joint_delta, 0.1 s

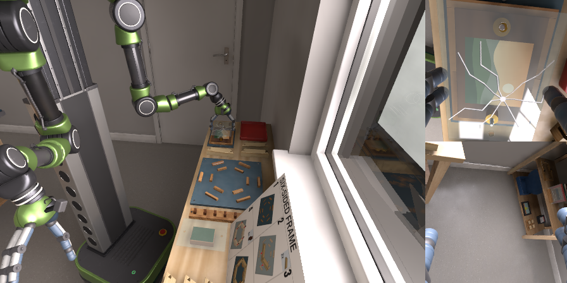R joints 52 -17 135 22 -109 23, 347 -473 212, 53 -50 -68, 8 -77 63, 126, tips 0 -75 146, 12 74 147, -12 74 147. L joints 50 -4 103 23 -66 143, 374 514 65, 0 0 -100, 96 29 0, 104, tips 0 61 146, 12 -60 147, -12 -60 147. Torso joints 687. Base. Camera 806 -595 722, -34 77 -53, 91 41 0

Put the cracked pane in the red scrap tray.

Ri500500500m500500500 L499510519495474513485t500484502i500513501m500514501 B500500500
